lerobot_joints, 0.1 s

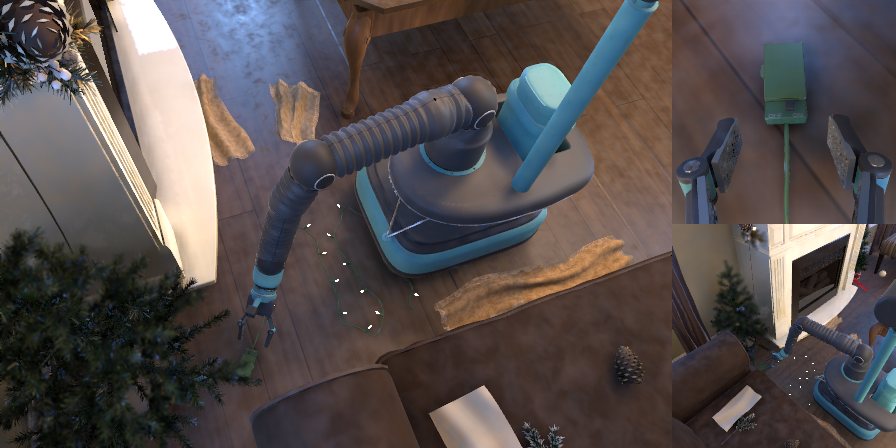R joints -9 81 86 124 40 15, 693 227 48, 43 61 -67, 82 -58 0, 63. Torso joints 84. Camera 694 669 1532, -20 -42 -89, -94 34 5
{"j1.pos": -9.1, "j2.pos": 81.0, "j3.pos": 86.2, "j4.pos": 123.7, "j5.pos": 39.9, "j6.pos": 14.5, "grip.pos": 65, "t1.pos": 84.0}

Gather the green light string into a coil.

{"j1.pos": -7.7, "j2.pos": 76.9, "j3.pos": 93.6, "j4.pos": 121.3, "j5.pos": 41.4, "j6.pos": 11.1, "grip.pos": 65, "t1.pos": 84.0}
